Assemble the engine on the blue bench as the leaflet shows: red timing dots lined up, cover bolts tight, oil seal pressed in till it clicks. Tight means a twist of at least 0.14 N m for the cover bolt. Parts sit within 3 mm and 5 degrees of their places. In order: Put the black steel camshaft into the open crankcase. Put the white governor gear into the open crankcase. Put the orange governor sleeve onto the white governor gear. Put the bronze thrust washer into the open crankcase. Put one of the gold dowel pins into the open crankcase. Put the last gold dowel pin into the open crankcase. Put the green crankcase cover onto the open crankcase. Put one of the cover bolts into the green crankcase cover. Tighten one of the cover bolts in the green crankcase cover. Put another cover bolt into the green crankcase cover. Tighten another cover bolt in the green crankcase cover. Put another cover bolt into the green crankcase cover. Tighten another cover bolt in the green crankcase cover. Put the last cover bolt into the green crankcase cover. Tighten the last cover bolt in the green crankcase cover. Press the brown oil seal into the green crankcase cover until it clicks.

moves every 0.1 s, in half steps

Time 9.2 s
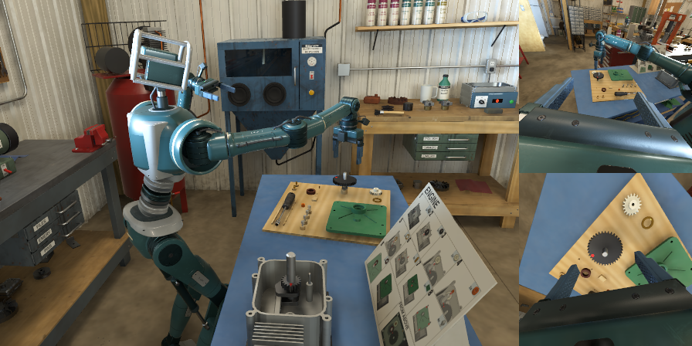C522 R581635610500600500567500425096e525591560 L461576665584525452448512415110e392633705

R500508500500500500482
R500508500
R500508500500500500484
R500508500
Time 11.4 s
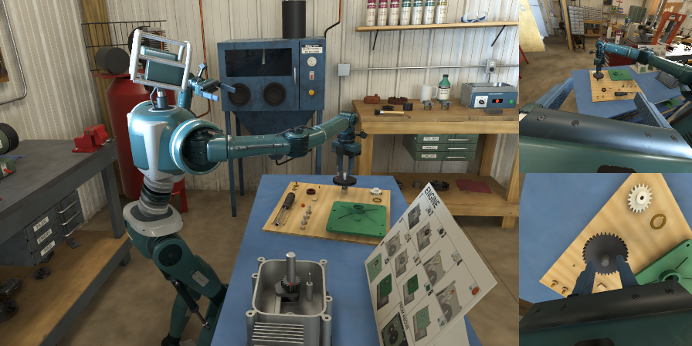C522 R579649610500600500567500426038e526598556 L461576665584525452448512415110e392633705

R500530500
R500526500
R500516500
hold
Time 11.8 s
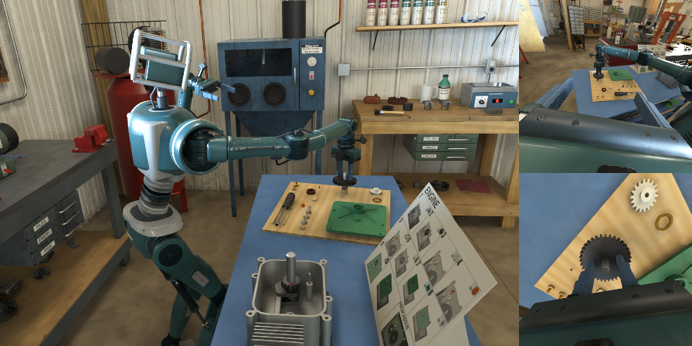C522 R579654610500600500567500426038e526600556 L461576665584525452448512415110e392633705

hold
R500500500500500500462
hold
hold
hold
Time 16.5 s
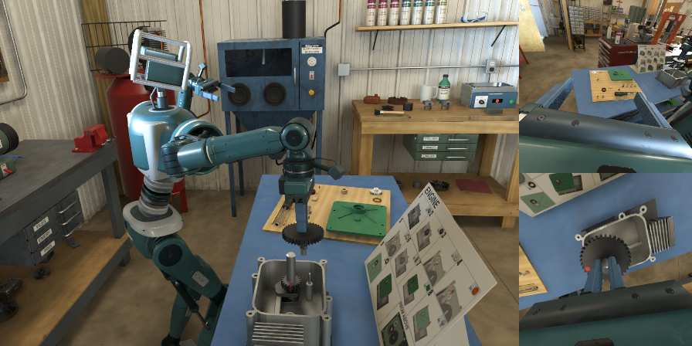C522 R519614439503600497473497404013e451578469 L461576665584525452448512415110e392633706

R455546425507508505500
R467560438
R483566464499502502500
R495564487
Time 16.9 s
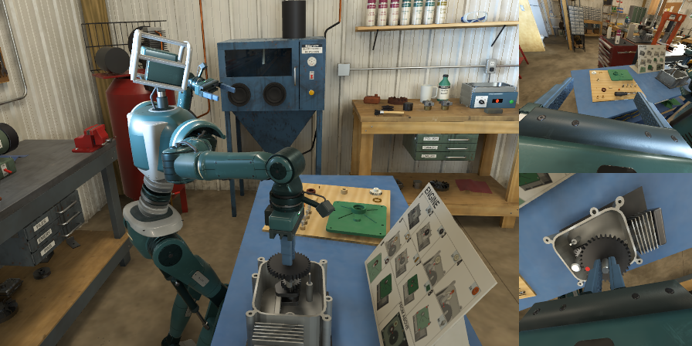C522 R512626426500600500469500405013e450582468 L461576665584525452448512415110e392633706

R500562500
R501560503
R501556503e496530495
R500546500
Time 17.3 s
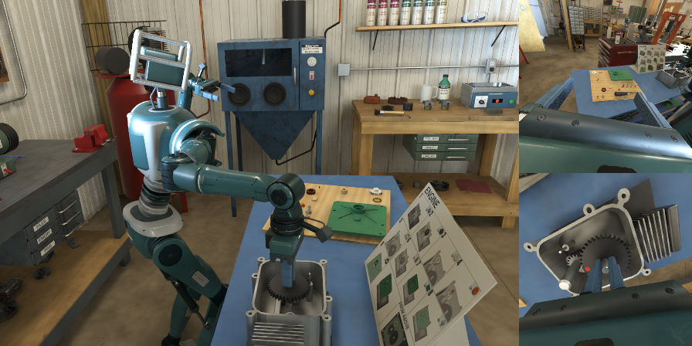C522 R512639426500600500469500405013e449588467 L461576665584525452448512415110e392633706

R500526500
R500508500
hold
hold
hold
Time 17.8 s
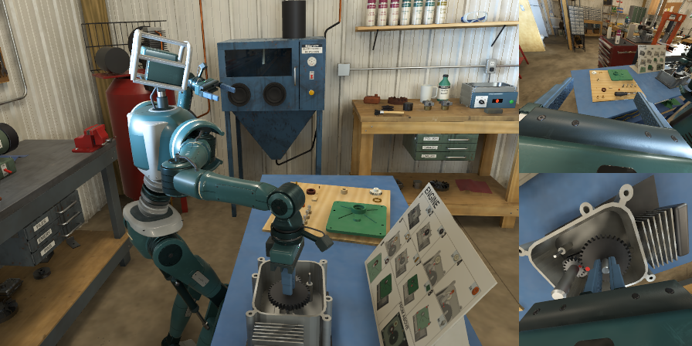C522 R512643426500600499469500405013e449590467 L461576665584525452448512415110e392633706

R501500503
R501504506502498501500
R502506508
R502506508
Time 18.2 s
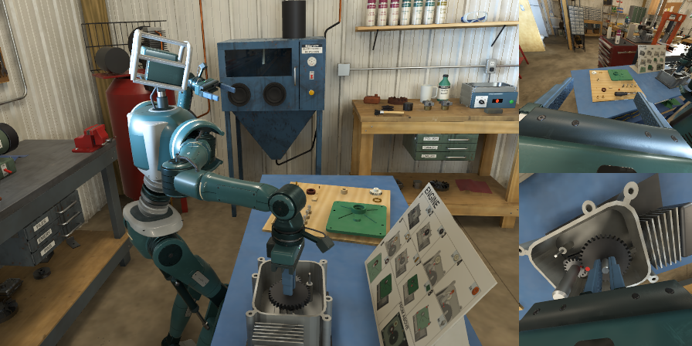C522 R513644427500600500470500405013e449590467 L461576665584525452448512415110e392633706

R500506507
R499506504
R501508503
R502510501
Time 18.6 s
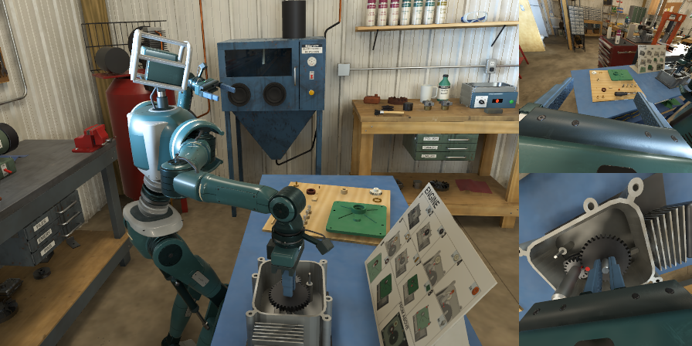C522 R513646428500600500470500405013e448590467 L461576665584525452448512415110e392633706

R502510501
R500508500
R500508500
R499508502
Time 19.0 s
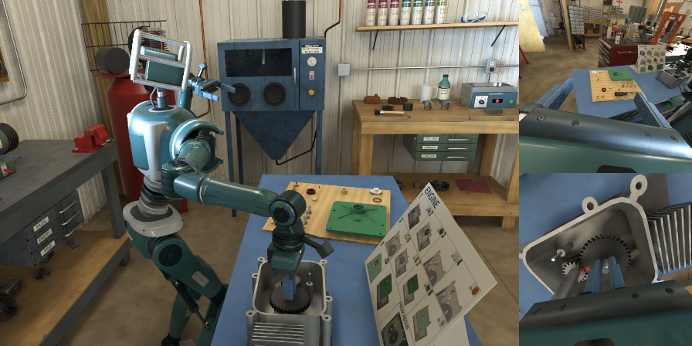C522 R513648428500600500470500405013e448591467 L461576665584525452448512415110e392633706

R499510502
R500510500502500501500
R500506500
hold
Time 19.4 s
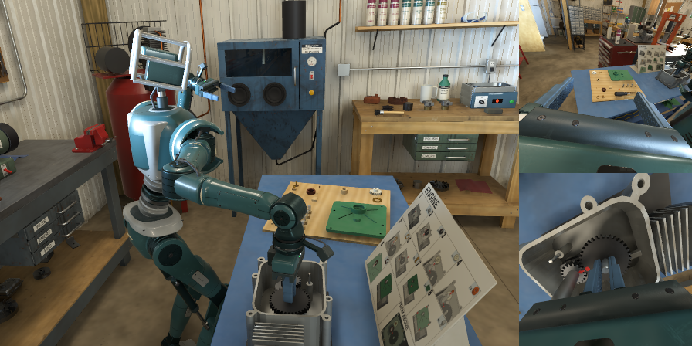C522 R513650428499600500470500405013e449592467 L461576665584525452448512415110e392633706

hold
R500500500
hold
hold
hold
R500498500
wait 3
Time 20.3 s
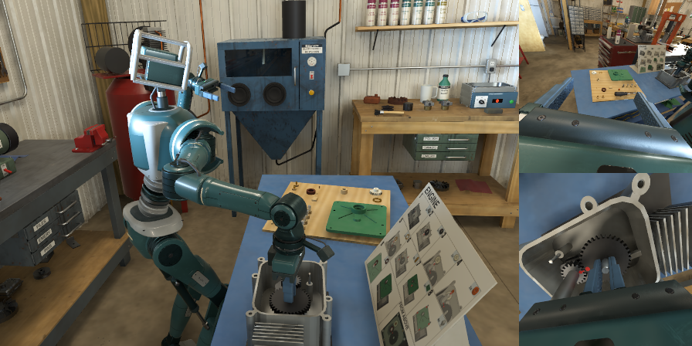C522 R513650428499600501470501405013e449592467 L461576665584525452448512415110e392633706

R500500500500500500510
R500500500500500500509
hold
hold
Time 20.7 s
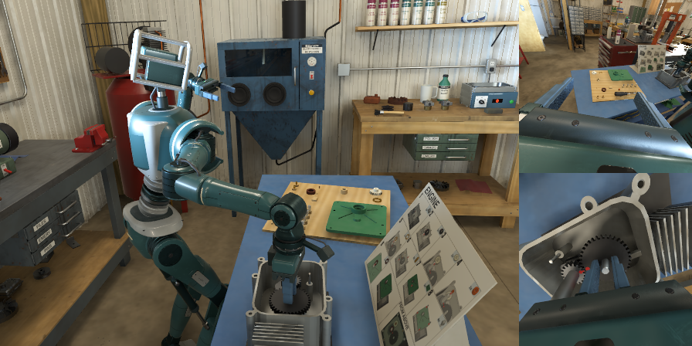C522 R513650428499600501470501405022e449592467 L461576665584525452448512415110e392633706

R500494500
R499472502
R502446504498500499504
R519428511493498493500
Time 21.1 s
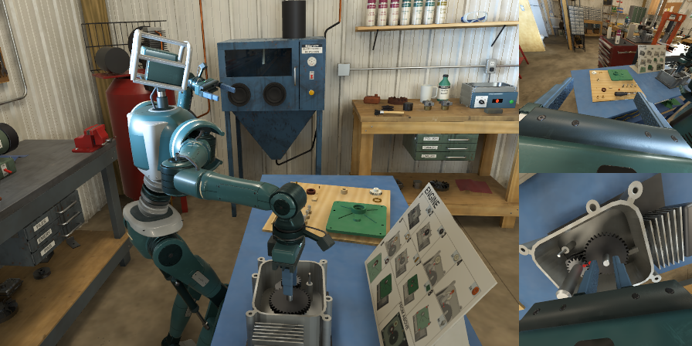C522 R513642429500600500470500405026e449589467 L461576665584525452448512415110e392633706

R544426521487498486504
R574450534482498480500e507492500
R596480544480496476505
R605502548478496475500
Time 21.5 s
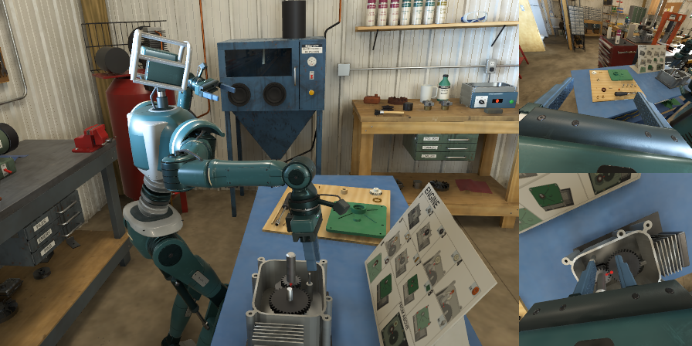C522 R530633436515598486472491404035e450586468 L461576665584525452448512415110e392633706

R604512550475498476500
R603520552477496477500e536510501
R593522548480496479500e540514501
R574518537489498485500
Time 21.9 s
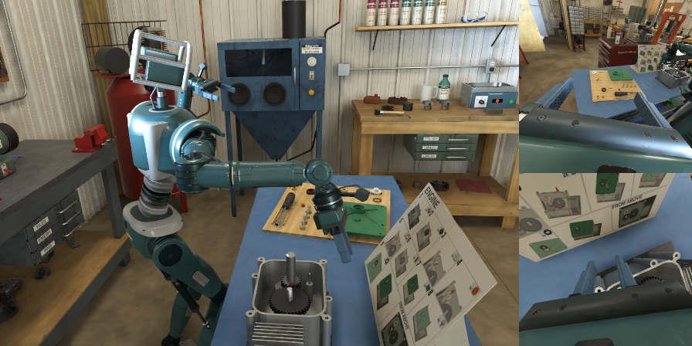C522 R551637447531591472472481406035e458588468 L461576665584525452448512415110e392633706

R549514527494500491500
R524506514
R507502505
hold
hold
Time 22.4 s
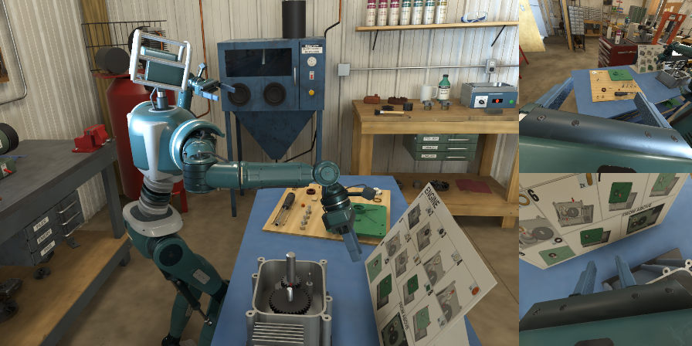C522 R555639449533590470471480406035e462588468 L461576665584525452448512415110e392633706

B501501502
B504504511
B510510527
B517517544
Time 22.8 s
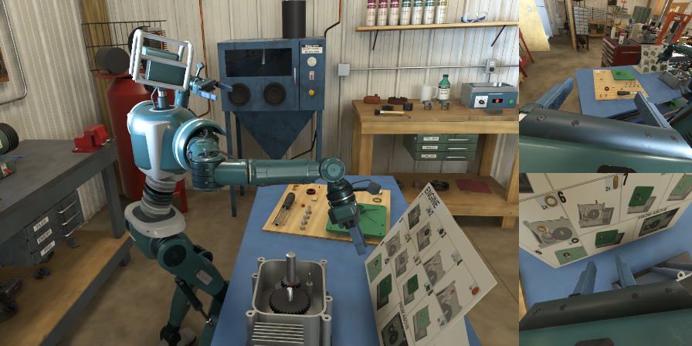C522 R563639461534590473476480405035e466588473 L457576671587525457453512413110e388633708

B522523558
B525526564
B525526565
B522524559
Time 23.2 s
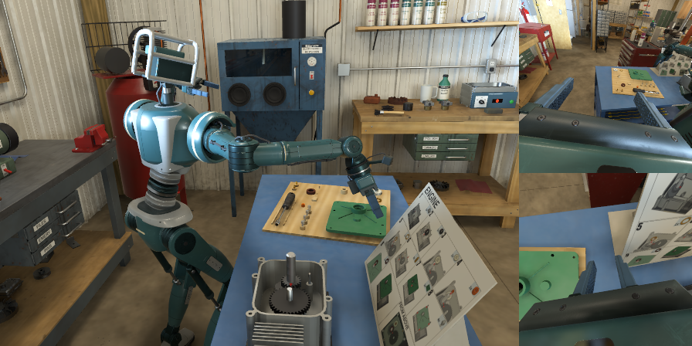C522 R584639508539590479494480402035e487588500 L441576695593525474470511405110e367633717

B518519548
B512513533
B506506516
B508504512
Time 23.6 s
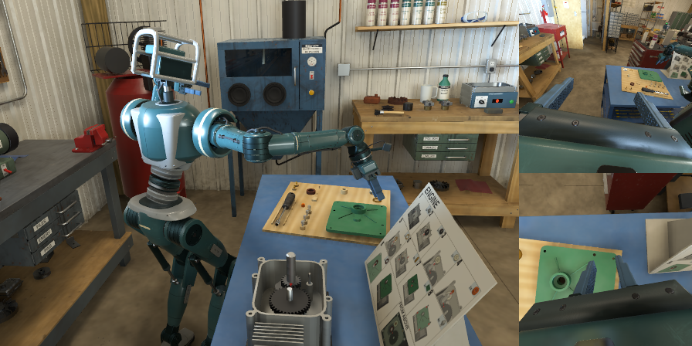C522 R591639530541590482502480402035e496588518 L432576704595525481478511403110e354633720

B518507523
B528512537
B529513538
B519509525
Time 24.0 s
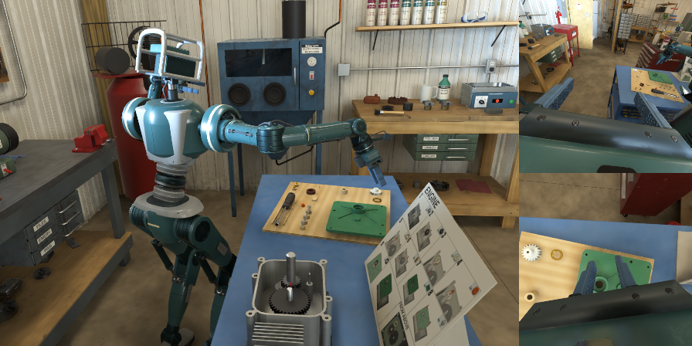C522 R600639561542590486512480403035e506588536 L425577719596525491488511401110e346633725

R500500493500500500500
hold
hold
hold
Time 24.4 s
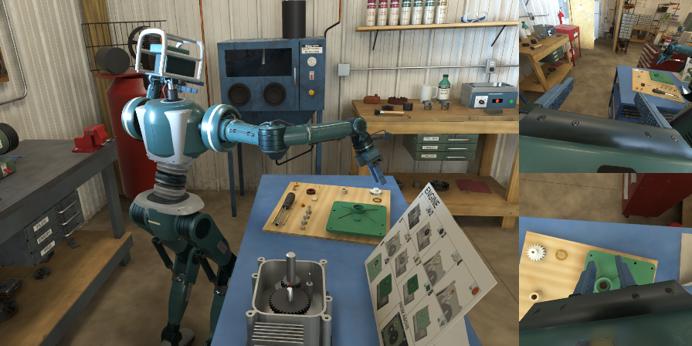C522 R600639561542590487513480403035e507588540 L425576718597525491488512401110e345633726

hold
hold
hold
hold
R506502526502500504500
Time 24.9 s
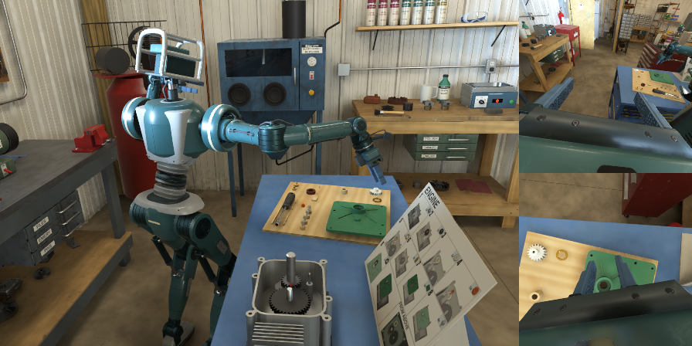C522 R600639561542590487513480403035e507588540 L425576718597525491488512401110e345633726

R514504554503500509500
R520508580504500515500
R523510594506500519500
R525514600508498523500
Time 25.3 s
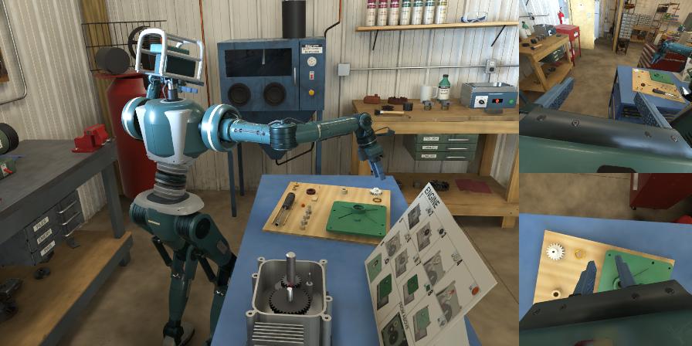C522 R604640576533594490514485402035e518589548 L425576718597525491488512401110e345633726

R525520600507498525500
R523530601509498526500
R520540597509500526500
R516556582508500527500
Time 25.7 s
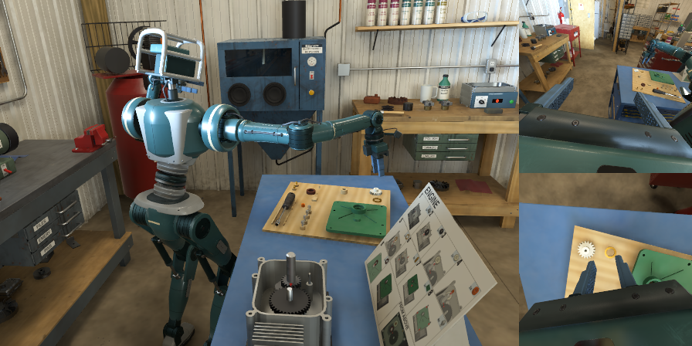C522 R609646597514599497517494402035e533596567 L425576718597525491488512401110e345633726

R513570565506498526500
R507570539505498518500
R503556517502500508500
R502530501
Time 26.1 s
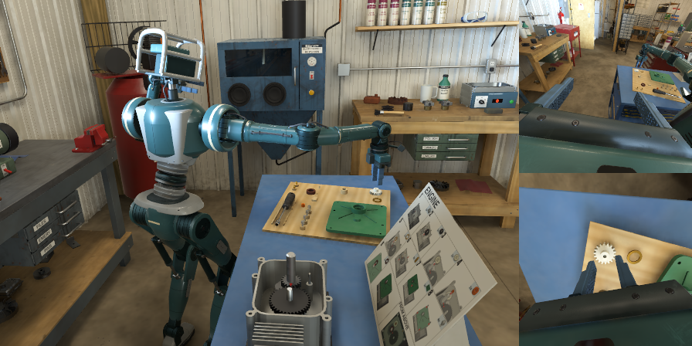C522 R611660607500600500519500402035e539602583 L425576718597525491488512401110e345633726

R502512501
hold
hold
hold
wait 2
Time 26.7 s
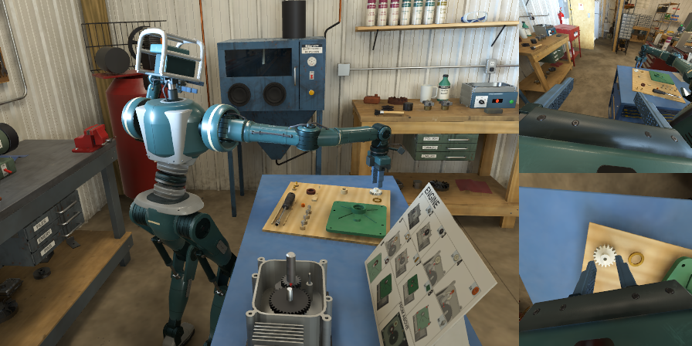C522 R611661607500600500519500402035e539602584 L425576718597525491488512401110e345633726

R499498497
hold
hold
hold
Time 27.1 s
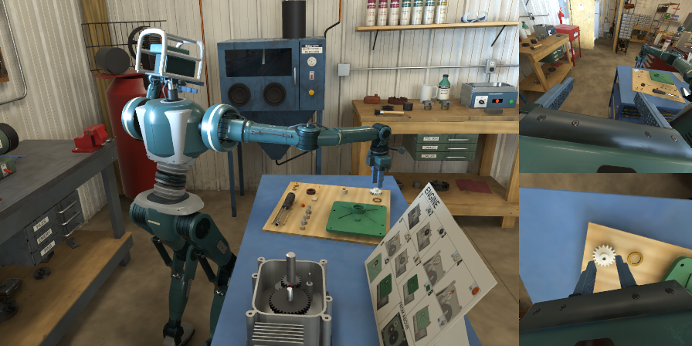C522 R611661607500600500518500402035e539602583 L425576718597525491488512401110e345633726

R499514502
R499528502
R499530502
R500524500
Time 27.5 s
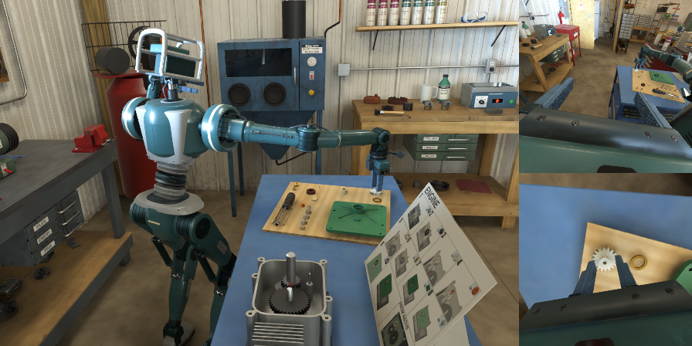C522 R611666607500600500518500402035e539603584 L425576718597525491488512401110e345633726

R500514500
hold
hold
R500500500500500500465
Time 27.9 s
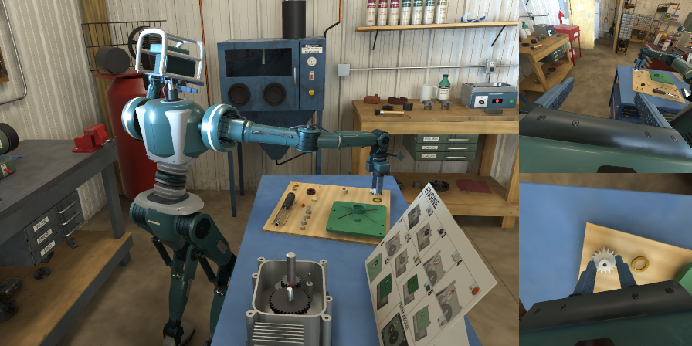C522 R611667607500600500518500402035e539604584 L425576718597525491488512401110e345633726

hold
hold
hold
hold
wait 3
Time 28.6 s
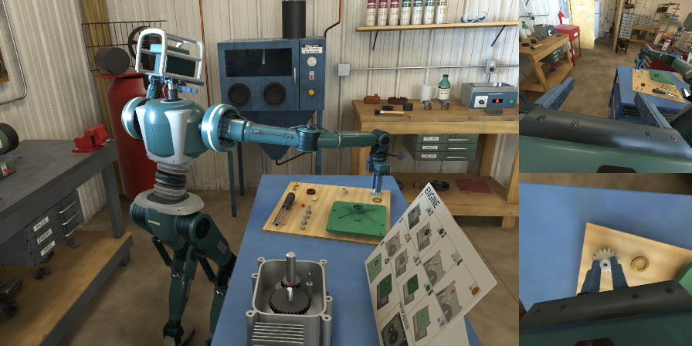C522 R611667607500600500518500402019e539604584 L425576718597525491488512401110e345633726

R500482500
R500462500
R499438497499500494500
R498422492499500487500
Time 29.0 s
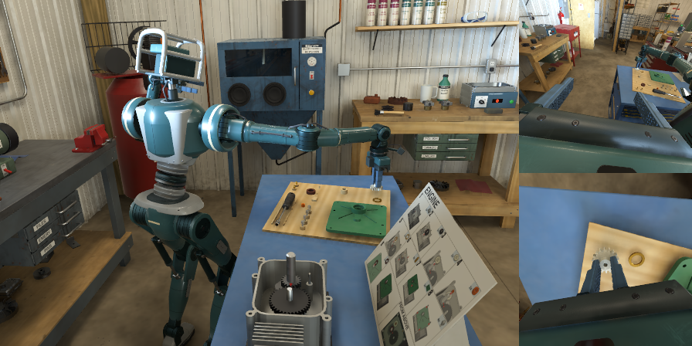C522 R611660607502600500519499402019e539601582 L425576718597525491488511401110e345633726

R497414476498498479500
R494418459495496472500
R488432443494496467500
R482448431492498465500e442474401
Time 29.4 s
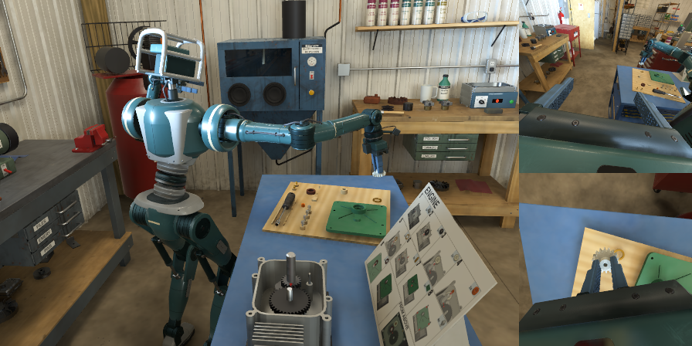C522 R609643599522598496520492402019e532594565 L425576718597525491488512401110e345633726

R476464422493498468500e433480407
R476474422495496472500e428476418
R478482434496498481500e443482441
R483488454498500489500e460494463
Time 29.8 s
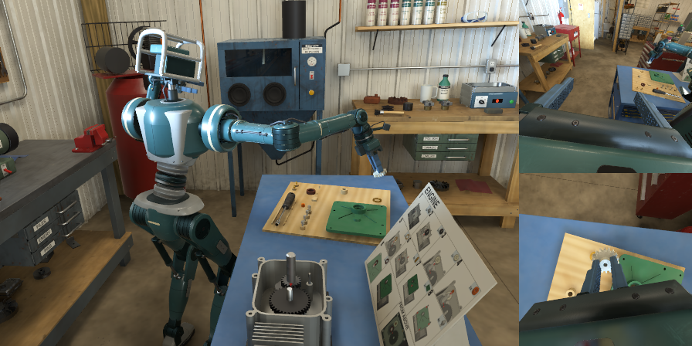C522 R604637583541591493519484403019e518590548 L425577718597525491488511401110e345633726

R493496478e478492482
Re493496495
hold
R500498500
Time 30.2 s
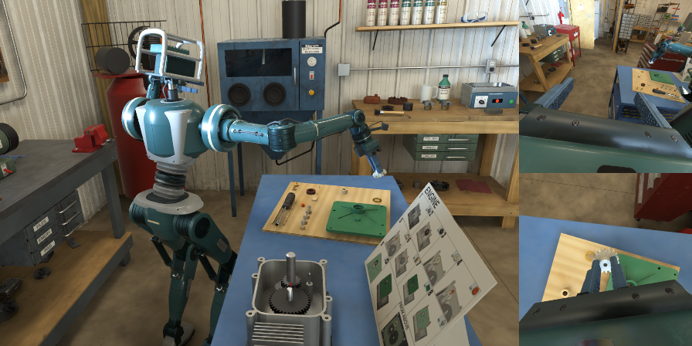C522 R604636580543590493518484403019e515589545 L425576718597525491488512401110e345633726

B499500499
B497498492
B494495480
B489492465
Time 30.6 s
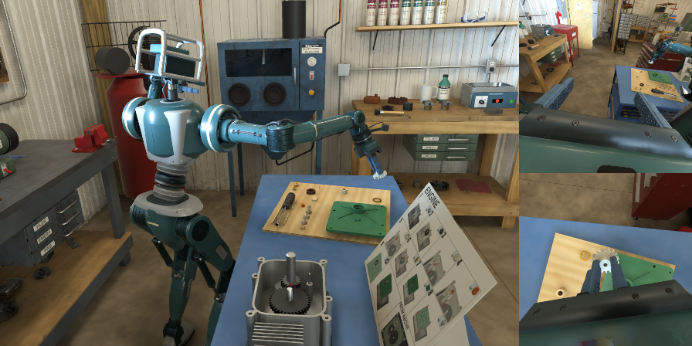C522 R602636574543590491516483403019e513589541 L427576716596525489486511402110e348633726

B484489452
B481487441
B478485433
B477484428
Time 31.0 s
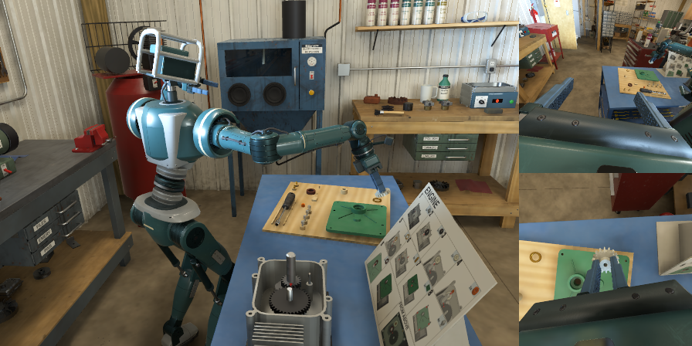C522 R592636532541590485499483401019e499589515 L444576702593525473469511406110e367633726

B476484426
B476484427
B478485431
B481487439
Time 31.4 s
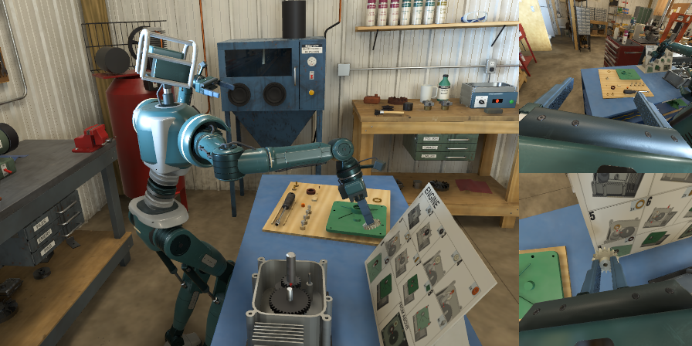C522 R569636482537590476478484404019e474589486 L461576680585525453450512414110e391633720

B484489449
B488491462
B492494476
R502500501 B497498490
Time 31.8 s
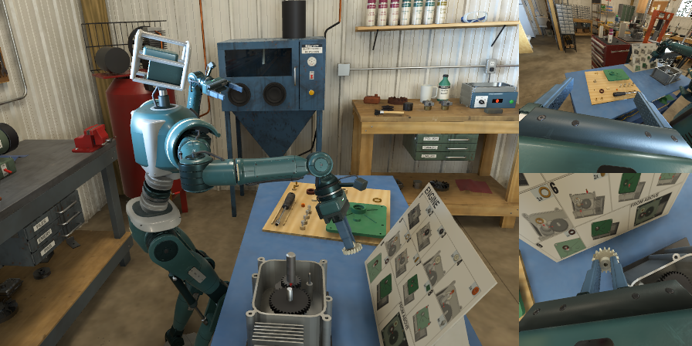C522 R552636457534590472467484407019e458589472 L468576666579525443440512421110e404633714

hold
R501498503497500501500
R500500500
hold
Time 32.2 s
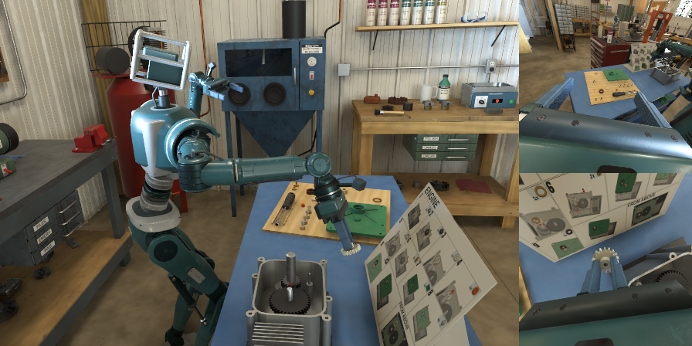C522 R552636457533590471466483407019e458589472 L468576667579525443440512421110e404633715

hold
hold
R481490492504500505500
R461482483509500511500
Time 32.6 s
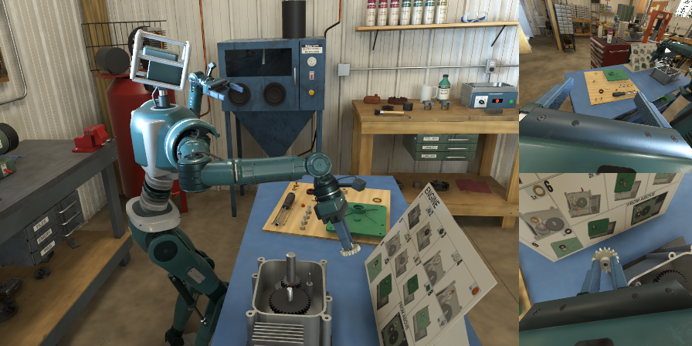C522 R550635456532590472467483407019e457589472 L468576667579525443439511421110e404633714

R445480477516500519500
R438484474520498524500
R434490472521498526500
R433500473522498528500e497500501
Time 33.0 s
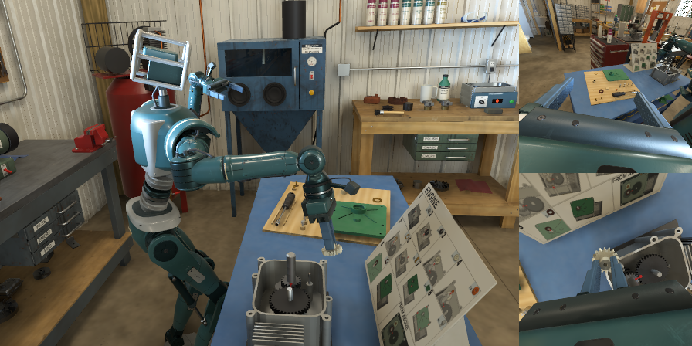C522 R538632451517597485470491405019e454587472 L468576667579525443439512421110e404633714

R435518474523500526500e500504500
R441534476520500524500e500504500
R463544484513500516500e503506499
R485546494506500509500e503510499
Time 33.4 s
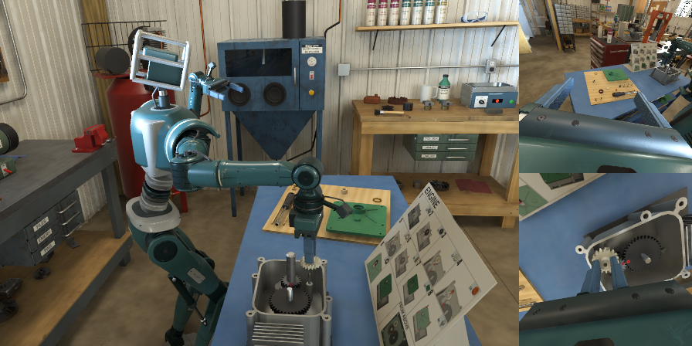C522 R526638446501600499471500404019e454588472 L468576667579525443439512421110e404633715

R497530501
R500510500
hold
hold
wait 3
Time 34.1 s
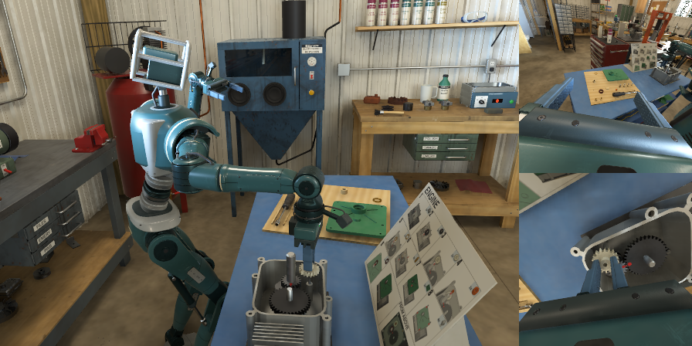C522 R525642446500600500471500404019e455589472 L468576667579525443439512421110e404633714

hold
R500502500
hold
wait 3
R501504498500498500500
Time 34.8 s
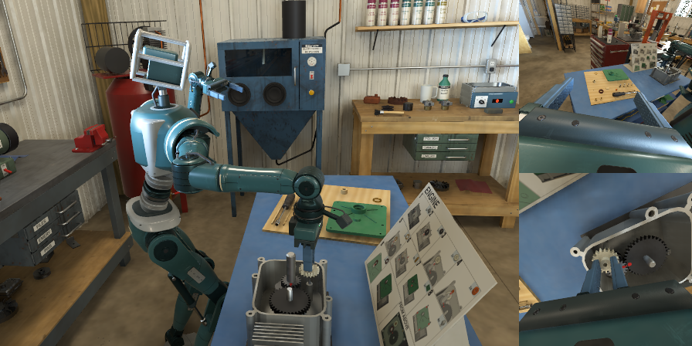C522 R525642446500600500471500404019e455589472 L468576667579525443439512421110e404633714

R501510498
R501512498
R501510498
R500500500
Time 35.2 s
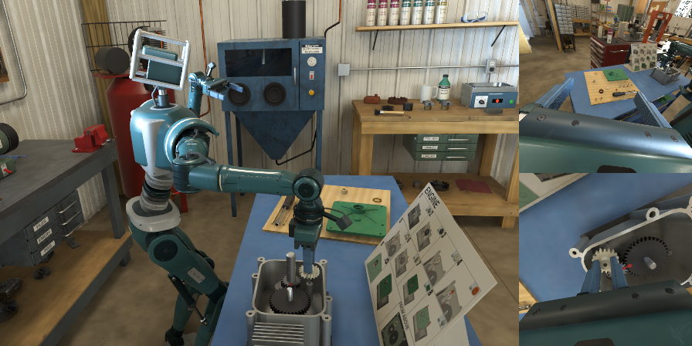C522 R525643446500600500471500404019e455589472 L468576667579524443439511421110e404633714

hold
hold
hold
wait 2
R503496499
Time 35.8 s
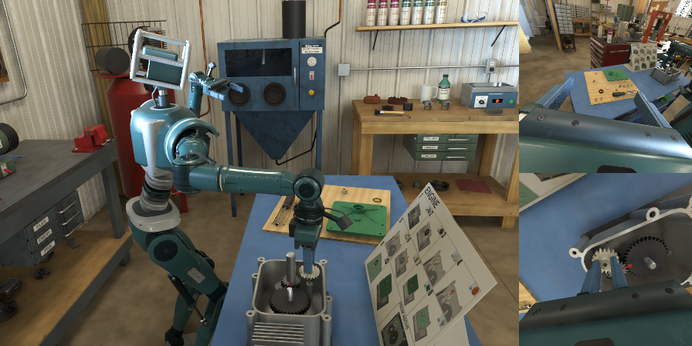C522 R525643446500600500472500404019e455589472 L468576667579525443439512421110e404633714

R503492499
R500494500
hold
hold
R500498500
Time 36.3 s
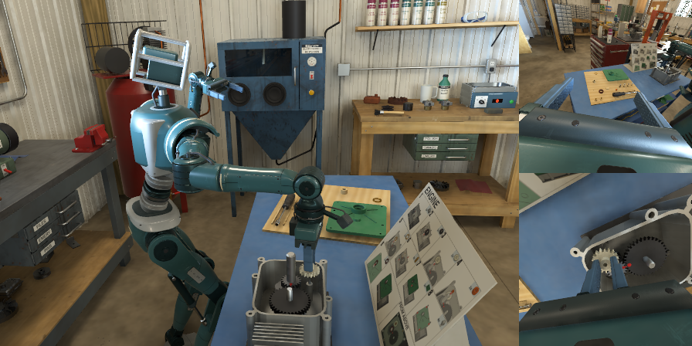C522 R526642446500600500472500404019e455589472 L468576667579525443439512421110e404633714

hold
hold
hold
R500502500
R500508500501502498500
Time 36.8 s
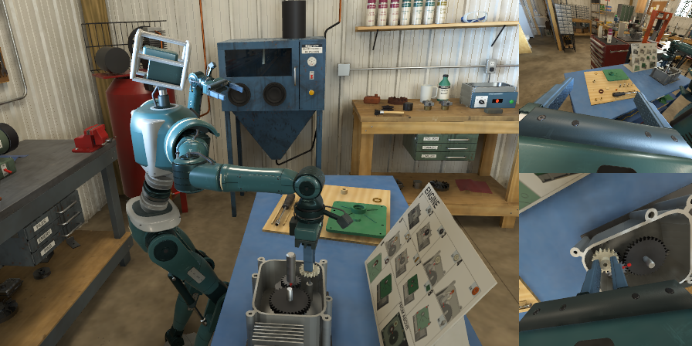C522 R526642446500600500471500404019e455589472 L468576667579525443439512421110e404633714

R500510500
R500510500
R500510500
R501512503502500501500
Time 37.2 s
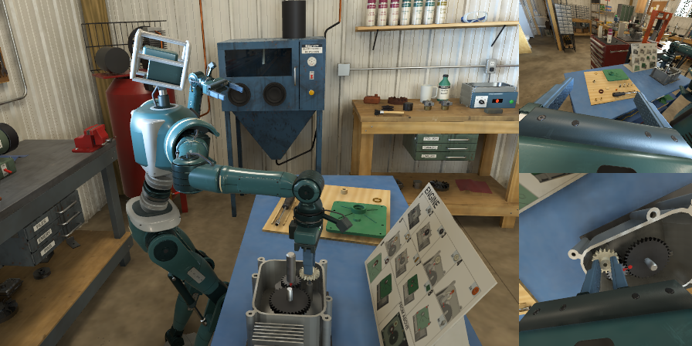C522 R526644446500600500471500404019e455589472 L468576667579525443439512421110e404633714

R502510501
R502510501
R499510502
R499510502
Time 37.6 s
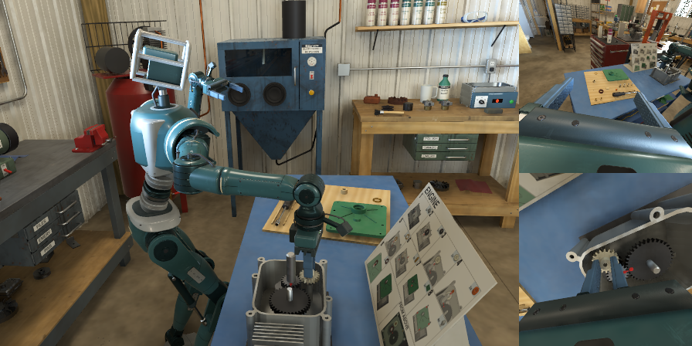C522 R526647446500600500471500404019e455590472 L468576667579525443439512421110e404633714

R499510502
R501512503
R501512503
R501510503
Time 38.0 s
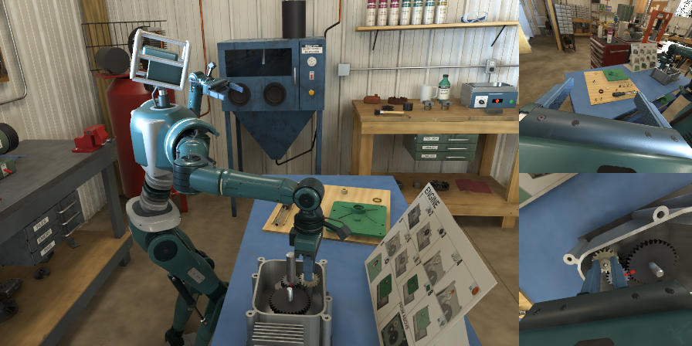C522 R526649446500600500471500404019e455590472 L468576667579525443439512421110e404633714

R501510503
R501510503
R501508503
hold
hold
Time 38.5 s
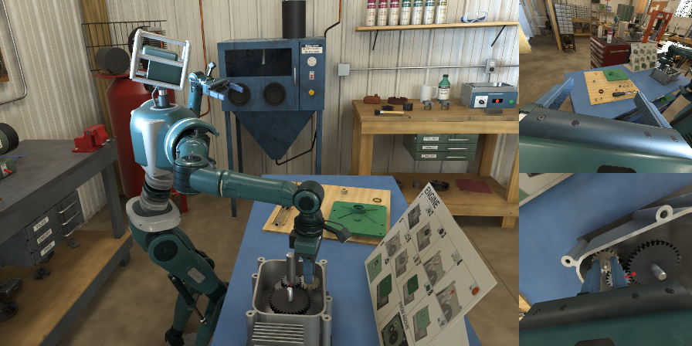C522 R526651446500600500471500404019e455590472 L468576667579525443439512421110e404633714

R500500500500500500500
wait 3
R500500500500500500510
R500500500500500500509
hold
